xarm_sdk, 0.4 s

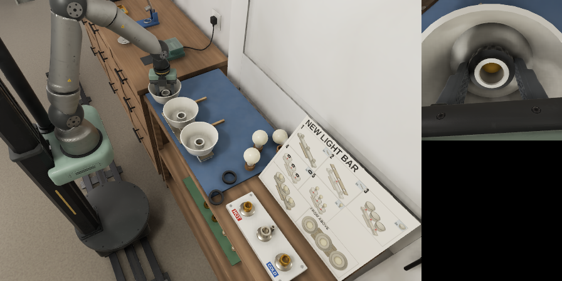R 438 67 58, 0 0 -100, 89 -46 0, 53. Base. Camera 147 -887 953, 30 55 -78, 88 -47 1
arm.set_servo_cartesian([438.5, 67.3, 57.8, 179.9, 0.0, 62.8])
arm.set_gripper_position(413)
base.move(0.0, 0.0, 0.0)

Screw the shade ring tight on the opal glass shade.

arm.set_servo_cartesian([437.6, 67.8, 56.8, 179.9, 0.0, 58.3])
arm.set_gripper_position(529)
